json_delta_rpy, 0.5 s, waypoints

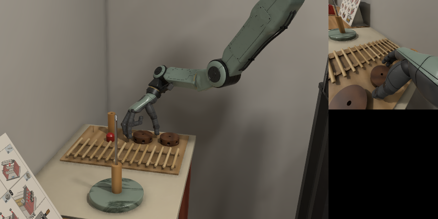R 562 -208 39, -20 34 -92, 86 50 0, 98, tips 19 -3 149, 31 114 150, 8 114 150, -13 48 80. Camera 246 1213 712, 15 -92 -36, -98 -17 3

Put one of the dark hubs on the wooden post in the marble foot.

{"arm": {"position": {"x": 0.3, "y": -0.2, "z": -6.1}, "rotation": {"roll": 0.0, "pitch": 0.0, "yaw": -0.1}, "grip": 0.79, "thumb": {"thumb_x": 0.0, "thumb_y": 5.0, "thumb_z": 0.0}, "index": {"index_x": 0.0, "index_y": -4.0, "index_z": 0.0}, "middle": {"middle_x": 0.0, "middle_y": -4.0, "middle_z": 0.0}, "ring": {"ring_x": 0.0, "ring_y": 0.0, "ring_z": 0.1}}}
